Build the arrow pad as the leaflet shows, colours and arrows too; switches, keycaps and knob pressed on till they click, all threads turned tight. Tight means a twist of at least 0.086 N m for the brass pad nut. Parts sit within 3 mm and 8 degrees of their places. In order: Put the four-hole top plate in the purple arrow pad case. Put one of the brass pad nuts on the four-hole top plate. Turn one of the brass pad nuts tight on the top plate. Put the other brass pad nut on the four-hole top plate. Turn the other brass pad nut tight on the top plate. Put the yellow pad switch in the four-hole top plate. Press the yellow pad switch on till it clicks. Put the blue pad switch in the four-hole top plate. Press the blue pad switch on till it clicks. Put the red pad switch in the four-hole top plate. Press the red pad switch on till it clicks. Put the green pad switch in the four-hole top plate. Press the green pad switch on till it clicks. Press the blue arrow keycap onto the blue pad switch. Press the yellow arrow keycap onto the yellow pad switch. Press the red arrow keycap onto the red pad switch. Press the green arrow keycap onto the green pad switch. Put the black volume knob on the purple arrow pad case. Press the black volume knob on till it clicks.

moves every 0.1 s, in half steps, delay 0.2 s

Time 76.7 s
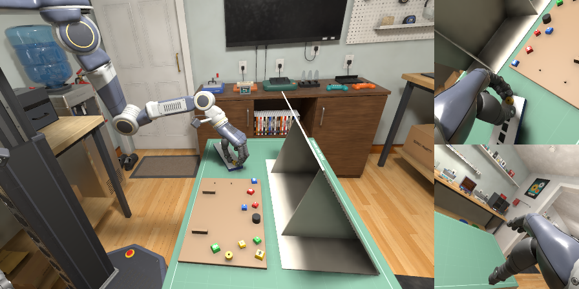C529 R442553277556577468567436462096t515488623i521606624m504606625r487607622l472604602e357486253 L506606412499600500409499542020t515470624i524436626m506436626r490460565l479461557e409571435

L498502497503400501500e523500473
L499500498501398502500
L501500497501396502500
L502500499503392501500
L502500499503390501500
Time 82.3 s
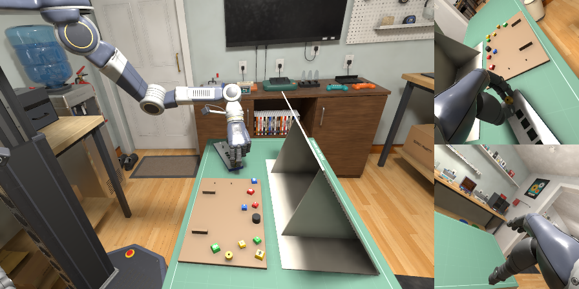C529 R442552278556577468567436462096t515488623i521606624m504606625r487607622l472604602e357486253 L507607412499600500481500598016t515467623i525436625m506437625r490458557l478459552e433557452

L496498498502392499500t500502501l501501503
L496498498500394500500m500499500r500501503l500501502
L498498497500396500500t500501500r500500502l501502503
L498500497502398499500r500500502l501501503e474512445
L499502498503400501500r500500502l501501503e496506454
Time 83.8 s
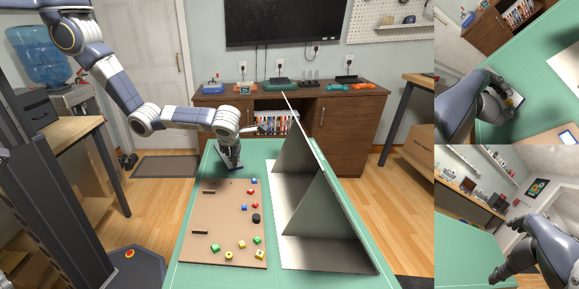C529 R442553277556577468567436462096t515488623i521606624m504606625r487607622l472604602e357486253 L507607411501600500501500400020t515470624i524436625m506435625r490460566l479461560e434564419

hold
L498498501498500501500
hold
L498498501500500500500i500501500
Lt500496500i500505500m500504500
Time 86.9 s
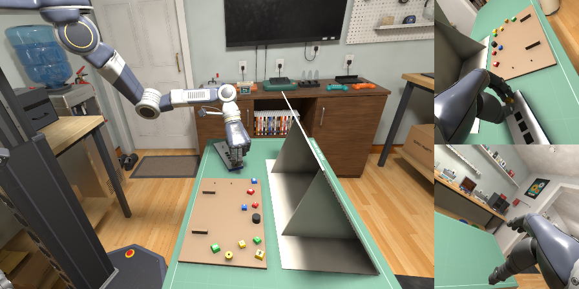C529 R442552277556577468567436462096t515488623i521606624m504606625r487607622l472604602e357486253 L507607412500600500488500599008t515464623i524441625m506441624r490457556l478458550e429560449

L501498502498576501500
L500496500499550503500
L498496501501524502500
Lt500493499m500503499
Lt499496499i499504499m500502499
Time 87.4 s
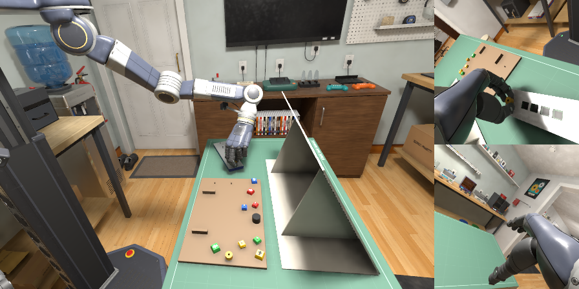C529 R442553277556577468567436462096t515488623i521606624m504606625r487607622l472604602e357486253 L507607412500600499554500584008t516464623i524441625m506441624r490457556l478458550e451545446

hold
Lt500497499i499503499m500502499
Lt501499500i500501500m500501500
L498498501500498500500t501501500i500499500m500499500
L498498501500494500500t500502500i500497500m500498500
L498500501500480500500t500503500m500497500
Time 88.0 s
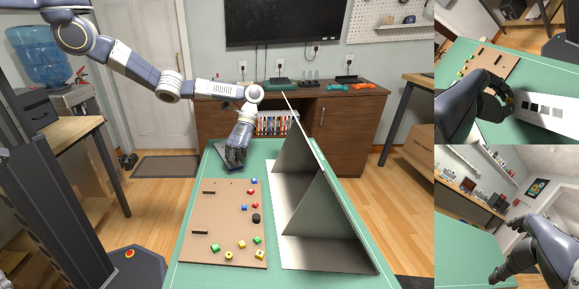C529 R442552278556577468567436462096t515488623i521606624m504606625r487607622l472604602e357486253 L507607412500600500555500583009t515465624i524441625m506440625r490457556l478458550e452545446

L497500502500452500500i500498500e460528526
L496500501500424500500m500499500
L496498501500406500500
L496498501500396500500
L494498499499392498500t500502500i500499500r500502504l500501503
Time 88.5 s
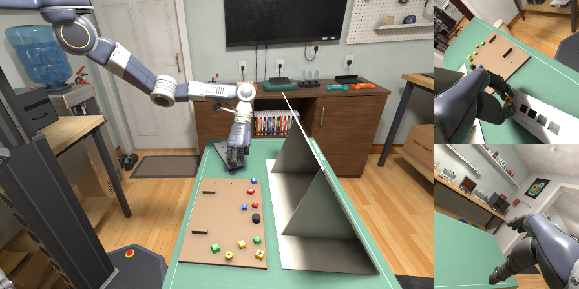C529 R442553278556577468567436462096t515488623i521606624m504606625r487607622l472604602e357486253 L507607412499600500523500597016t515468624i524437625m506437625r490457556l478458550e443551450

L496498498502392499500m500499500
L496498498502392499500r500501503
L496498498500394500500t500501500r500500502l501501505
L498500497500396500500r500500502l500500503
L499500498502398499500i499499500l500500503
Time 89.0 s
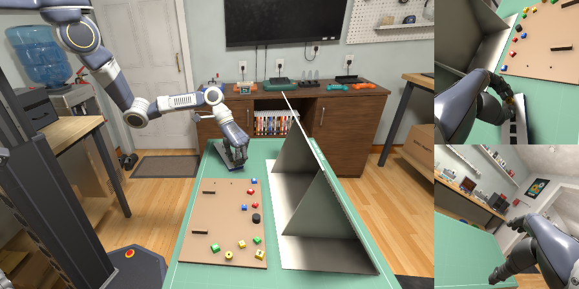C529 R442552278556577468567436462096t515488623i521606624m504606625r487607622l472604602e357486253 L506607412500600500430500572018t515469624i524436625m506436625r490459559l478459553e415568442

L499500498502400499500t500501501r500500502l500500502e479510449
L498500497502402499500r500500502e500504457
L496502498501400502500r500500502e526500471
L499502498501398502500r500500502l501500501
L501500497503396501500r500500502
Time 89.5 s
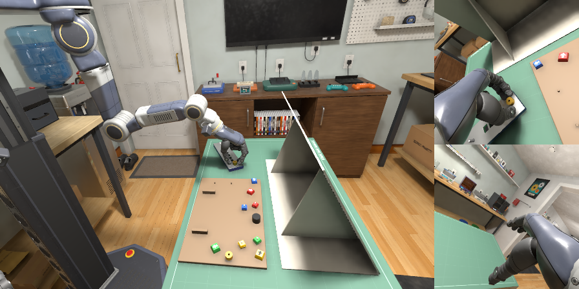C529 R442552277556577468567436462096t515488623i521606624m504606625r487607622l472604602e357486253 L506606412500600499401500484020t515471625i523435625m506436625r490459563l478460558e406572428

L501500497503392501500
L501500497501390502500r500501501l500501501
L501498497501392502500r500501501
L501496497501402502500
L499496496499418503500
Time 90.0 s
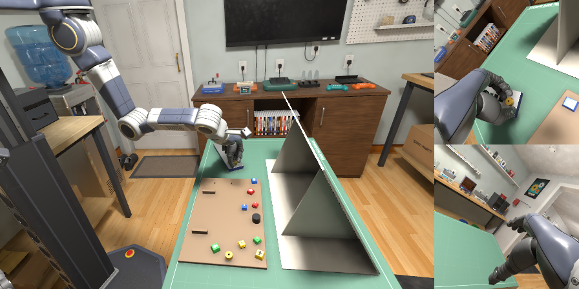C529 R442553277556577468567436462096t515488623i521606624m504606625r487607622l472604602e357486253 L507607412501600499460500408020t515471625i523435625m506436625r490459565l479460559e425568422

L498496497499450503500
L497498499499482503500
hold
hold
Lt500495500i500503500m500502501
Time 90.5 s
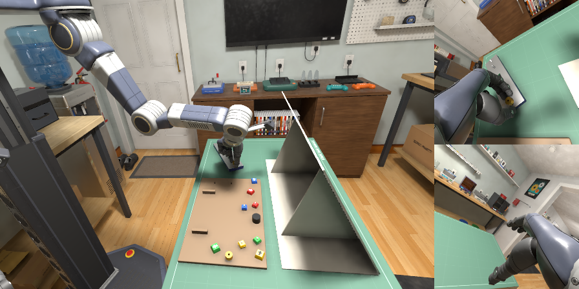C529 R442553277556577468567436462096t515488623i521606624m504606625r487607622l472604602e357486253 L507606411500600500519500402020t515471625i523435625m506436625r490460566l478461560e440560414

Lt500494500i500505500m500504501
Lt500494500i500505500m500504500
Lt500496500i500505500m500505500
Lt500494498i500502499m500503499
Lt501485494i499506497m500507496r500500498l501499498
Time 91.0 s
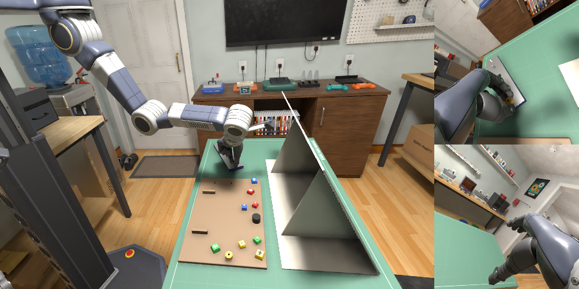C529 R442553277556577468567436462096t515488623i521606624m504606625r487607622l472604602e357486253 L507606411500600500519500402012t515466625i524439626m506439626r490460566l478461560e440560414

L498498501500502500500t502479491i498509496m499509495r500500497
L498498501500518500500r500500497l501500497
L497498502500540500500t502478491i498511496m500509495r500500497l500500497
L496498505500568500500m500510496r500500497
L496498505500590500500r500500497l500500498
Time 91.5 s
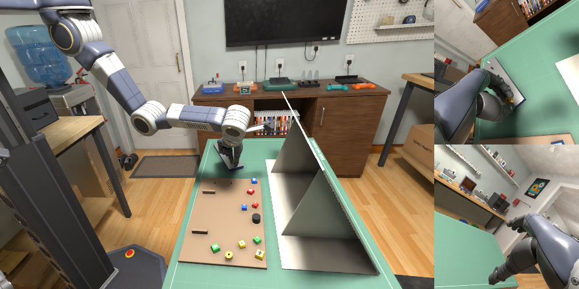C529 R442553277556577468567436462096t515488623i521606624m504606625r487607622l472604602e357486253 L507607411500600500509500400006t516462624i523440625m505442625r490460563l479461557e439561414

L495498503500602500500r500500497l501499498
L497498502499604498500
L497498502499604498500m500508496r500499498l500499498
L498498504499604498500
L499498503499602498500e442508514
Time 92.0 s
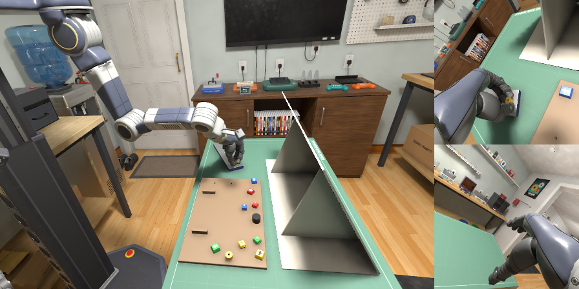C529 R442552277556577468567436462096t515488623i521606624m504606625r487607622l472604602e357486253 L506607411499600500429499429006t516462624i524441625m506442625r490460559l479460554e419570424

L499498503501598497500t501479491r499499499l500499498e465502520
L499498503499594498500e489498531
L499498503499594498500
L501498504499598498500r500499499e530490542
L501498504500602500500
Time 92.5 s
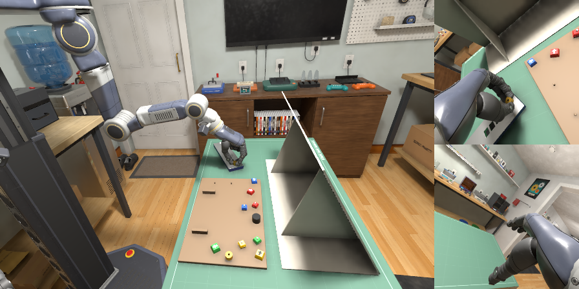C529 R442552278556577468567436462096t515488623i521606624m504606625r487607622l472604602e357486253 L506607412499600500401499514006t516462624i524441625m506442625r490458557l478458551e406572429

L501498504500604500500
L499498503498604501500
L499498503498604501500
L501498502498604501500
L500498500500606500500
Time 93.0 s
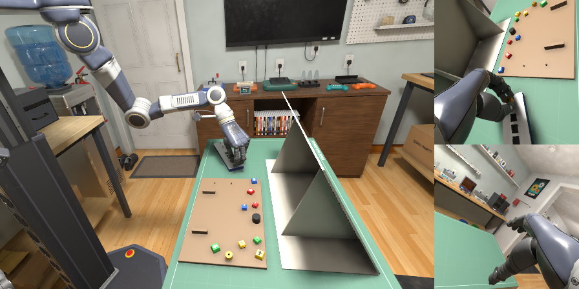C529 R442553277556577468567436462096t515488623i521606624m504606625r487607622l472604602e357486253 L507607412500600500454500589006t516462624i524440625m506442625r490458556l478458551e420566443

L499498498500606500500t499479491i498513495r500499499e609424509
L499498498501592502500
L498496501500570500500t496479491i497514495
L497496499498544501500
L497496499500520500500
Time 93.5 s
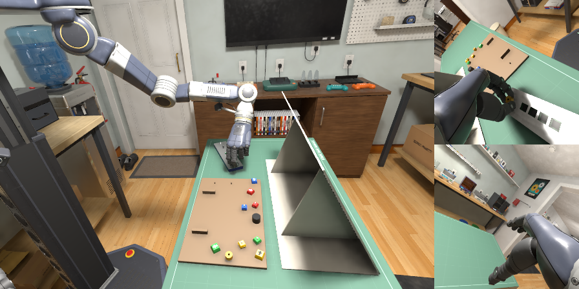C529 R442553278556577468567436462096t515488623i521606624m504606625r487607622l472604602e357486253 L507607412500600500542500591005t519461623i525439625m505444624r490457556l478458551e446549448

Lt500483493i497516494m501504498
hold
Lt500484493i497515494m500503498
hold
Lt500485494m500502499
L497496499t501484494i496516494m501503499
L497496499500500500500t501483492i496517493m501504498
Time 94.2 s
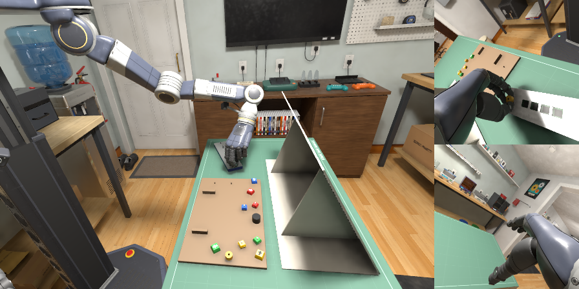C529 R442552278556577468567436462096t515488623i521606624m504606625r487607622l472604602e357486253 L507607412500600500554500584004t514460623i524438625m505445624r490457556l478458551e451545446

hold
Li497515494m500503498
Li497517494
Lt501486495i498513496m500502499
L496496498t500496499i499505499m500501500
L494496499500498500500t500501500i499499500m500499500
L496496501500494500500t500502500i499498500m500498500
L496496501500488500500t500503500i499497500m500497500
L496498501500462500500t500503500i500498499m500497500
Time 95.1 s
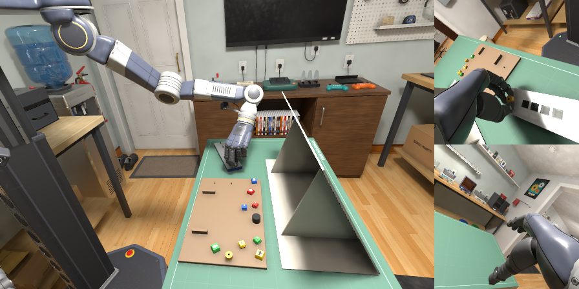C529 R442552278556577468567436462096t515488623i521606624m504606625r487607622l472604602e357486253 L507606412500600500553500585007t514462623i525436626m505444624r490457556l478458551e451546446

L496500501500434500500m500497500e441542527
L495500503500412500500t500503500i500501500m501497500r500501501l500500501
L494500502499400498500t500504501i500502500m501497501r500502504l500502504
L496498501499396498500t501504501m501497501l500501503
L497498499500396500500t501503501m500497501r500501507l501502505
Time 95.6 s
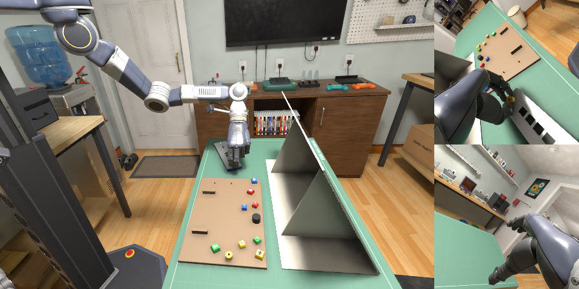C529 R442552278556577468567436462096t515488623i521606624m504606625r487607622l472604602e357486253 L506606412500600500501500600015t514466623i524434625m506439624r490458556l478458551e438555450

L498498497500406500500t501502500r500501505l500500503
L499498498500422500500t500502500r500500504l500500503
L498498501500454500500r500500502l500500502
Lr500500502
L498500501502498499500
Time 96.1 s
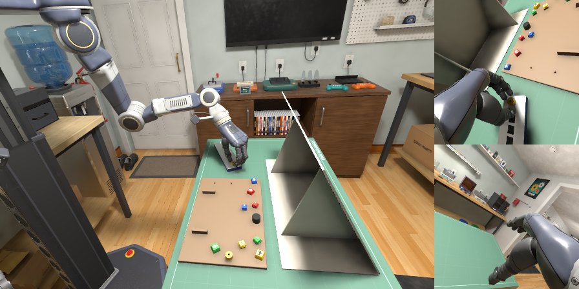C529 R442553277556577468567436462096t515488623i521606624m504606625r487607622l472604602e357486253 L506606412500600499426500567020t515470624i524435625m506436625r490459564l478460557e415569441

Ll501500501
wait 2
Ll500501501
hold
L497502499
hold
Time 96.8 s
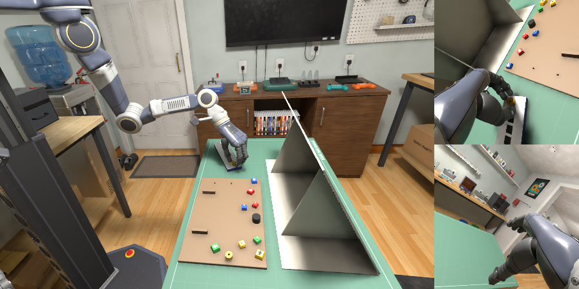C529 R442553277556577468567436462096t515488623i521606624m504606625r487607622l472604602e357486253 L506606412500600500424500565020t515471624i524435625m506436625r490460566l479461559e413569439

hold
L498498501
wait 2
L497498502
L496498501
L493500500
hold
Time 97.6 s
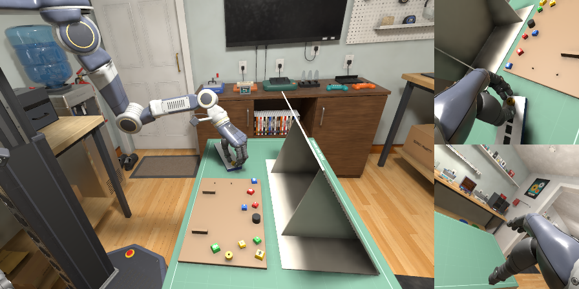C529 R442553277556577468567436462096t515488623i521606624m504606625r487607622l472604602e357486253 L506606412500600500424500565020t515471624i524435625m506436625r490460566l479461560e413569439

hold
hold
hold
L498498501
hold
L499498503
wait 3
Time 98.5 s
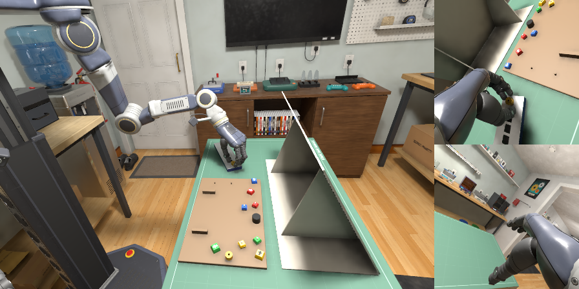C529 R442553277556577468567436462096t515488623i521606624m504606625r487607622l472604602e357486253 L505606412500600500424500565020t515471624i524435625m506436625r490460566l479461560e412570438

Lt500496500i500504500m500504500
hold
Li500505500m500504500
Lt500497500i500505500m500504500
Lt500497500i499502500
Lt500497500i499499500m501500500
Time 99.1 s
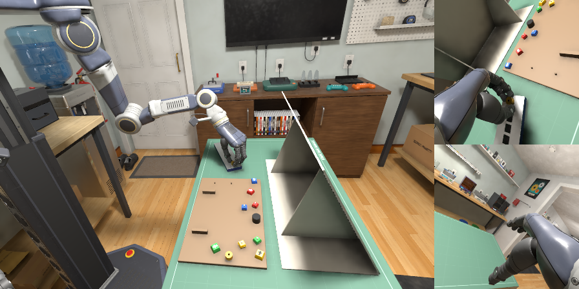C529 R442553277556577468567436462096t515488623i521606624m504606625r487607622l472604602e357486253 L505606412500600500424500565012t515467624i524439625m506440625r490460566l479461560e412570439

L498498501t500496499i499504499m500502499
Lt501487496i499509497m499507497r500500498l500499498
Lt502479491i498514495m499512494r500500497l501500497
Lt502478491i497513495l501499497
L498498501500508500500t502477490i497514495m500511495r500500497l501499497
L498498501500524500500t502478491r500500497
L498498501500544500500r500500497l500500498
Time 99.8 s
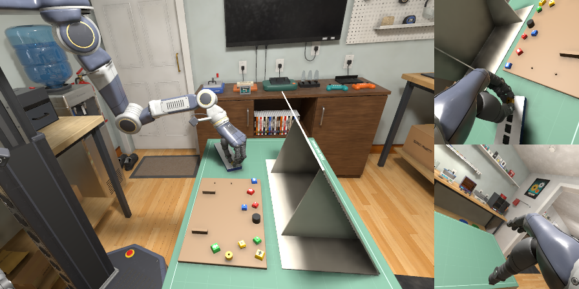C529 R442553278556577468567436462096t515488623i521606624m504606625r487607622l472604602e357486253 L505606412500600500424500565006t515463624i524442625m506443624r490460563l479461557e412570439

L498500501500566500500t501479491i497513495m499510495r500500497l500500498e558470548
L500500500498578501500t499481492m499507496l500500498
L501498502498582501500t496483493i497511496m500505497r500499497l500499498
L501498502500572500500t495484494i497513496m500503499l500499498
L500498500500554500500i497514495m500502499
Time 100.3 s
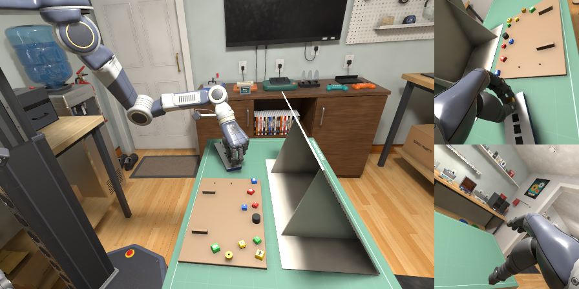C529 R442552278556577468567436462096t515488623i521606624m504606625r487607622l472604602e357486253 L505606412500600500462500593005t520464624i524440626m506446624r490460559l479460553e423564447

L497498499500534500500t498486495r499499499l500499499
Lt498487495i498512495m501499500
Lt498488496i497513496m501499501r499499499
L498498501i497514495m501499501r500499499
Lt499487495i496516494
